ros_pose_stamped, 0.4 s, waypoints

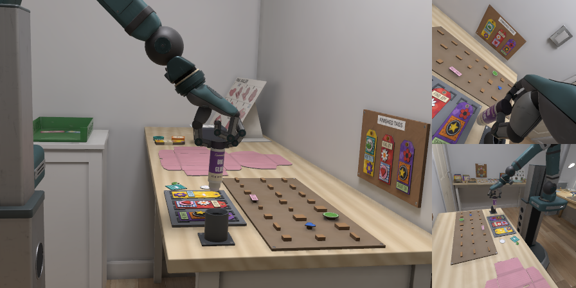R 8 -471 159, 0 0 -100, -14 -99 0, 14, tips 17 27 107, 18 66 108, 6 45 63. Base. Camera -967 -302 343, 97 -16 -17, -16 -99 4
pose: {position: {x: 0.0076, y: -0.4711, z: 0.1589}, orientation: {x: 0.997, y: -0.072, z: 0.000, w: 0.002}}
gripper: {position: 0.0136}
thumb: {thumb_x: 0.0170, thumb_y: 0.0268, thumb_z: 0.1066}
index: {index_x: 0.0177, index_y: 0.0661, index_z: 0.1075}
middle: {middle_x: 0.0064, middle_y: 0.0447, middle_z: 0.0630}
base: {forward: 0.0000, left: 0.0000, turn_left: 0.000}

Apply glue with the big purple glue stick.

pose: {position: {x: -0.0730, y: -0.4683, z: 0.1589}, orientation: {x: 0.989, y: -0.149, z: -0.004, w: 0.000}}
gripper: {position: 0.0000}
thumb: {thumb_x: 0.0170, thumb_y: 0.0338, thumb_z: 0.1035}
index: {index_x: 0.0193, index_y: 0.0581, index_z: 0.1038}
middle: {middle_x: 0.0064, middle_y: 0.0447, middle_z: 0.0629}
base: {forward: 0.0001, left: 0.0000, turn_left: 0.000}
